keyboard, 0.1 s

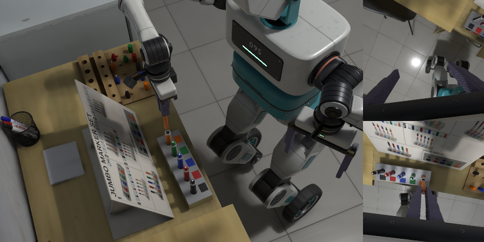R -120 1166 803, 0 100 0, -41 -1 91, 11. L 269 1092 583, 0 100 0, -84 0 54, 128. Base. Camera 1398, -5 84 55, 100 6 0

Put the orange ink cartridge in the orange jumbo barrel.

R> d1 f4 w1 x3
